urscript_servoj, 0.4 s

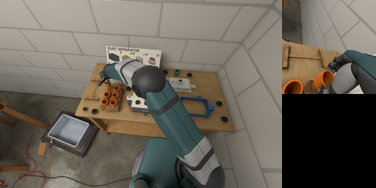R joints -60 51 79 13 0, 400 610 151, 0 0 -100, 50 86 0, 39, tips 15 20 124, 21 73 125, 4 74 125. Torso joints 709. Base. Head 21 58. Camera 4 198 826, 49 19 -85, 35 -94 0
servoj([-1.0413, 0.8904, 1.3723, 0.2315, -0.0015])
rq_move(152)
set_thumb([0.015, 0.020, 0.124])
set_index([0.021, 0.073, 0.125])
set_middle([0.004, 0.074, 0.125])
set_torso([0.709])
set_base([0.000, 0.000, 0.0000])
set_head([0.3602, 1.0168])

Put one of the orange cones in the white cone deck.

servoj([-0.9984, 0.6355, 1.6025, 0.2530, -0.0033])
rq_move(194)
set_thumb([0.016, 0.034, 0.121])
set_index([0.021, 0.064, 0.123])
set_middle([0.004, 0.070, 0.124])
set_base([0.000, 0.000, 0.0005])
